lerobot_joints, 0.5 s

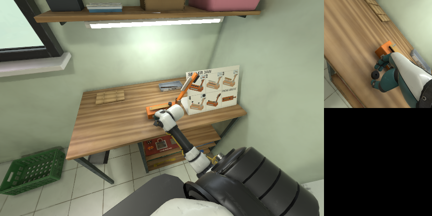R joints 1 18 114 16 -76 5, 447 -298 821, 0 0 -100, 100 5 0, 34, tips 15 23 125, 24 71 125, 6 72 126, -10 40 66, -22 39 59. Torso joints 348. Base. Head -34 45. Camera 75 -49 1449, 56 -39 -73, -56 -83 2
{"j1.pos": 1.5, "j2.pos": 18.1, "j3.pos": 114.4, "j4.pos": 16.3, "j5.pos": -75.8, "j6.pos": 5.0, "grip.pos": 35, "thumb_x.pos": 14.9, "thumb_y.pos": 22.7, "thumb_z.pos": 124.5, "index_x.pos": 23.8, "index_y.pos": 70.9, "index_z.pos": 125.1, "middle_x.pos": 6.3, "middle_y.pos": 71.8, "middle_z.pos": 125.7, "ring_x.pos": -9.8, "ring_y.pos": 39.9, "ring_z.pos": 66.2, "little_x.pos": -21.6, "little_y.pos": 39.0, "little_z.pos": 59.4, "t1.pos": 348.5, "forward.pos": 0.0, "left.pos": 0.0, "turn_left.pos": 0.0, "pan.pos": -34.1, "tilt.pos": 45.1}

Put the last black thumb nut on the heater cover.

{"j1.pos": 1.3, "j2.pos": 17.8, "j3.pos": 113.9, "j4.pos": 16.1, "j5.pos": -75.1, "j6.pos": 4.8, "grip.pos": 24, "thumb_x.pos": 14.9, "thumb_y.pos": 27.7, "thumb_z.pos": 124.5, "index_x.pos": 23.8, "index_y.pos": 66.8, "index_z.pos": 126.1, "middle_x.pos": 6.3, "middle_y.pos": 65.8, "middle_z.pos": 125.7, "ring_x.pos": -9.8, "ring_y.pos": 39.8, "ring_z.pos": 66.2, "little_x.pos": -21.4, "little_y.pos": 39.1, "little_z.pos": 59.4, "t1.pos": 348.5, "forward.pos": 0.0, "left.pos": 0.0, "turn_left.pos": 0.0, "pan.pos": -33.9, "tilt.pos": 45.1}
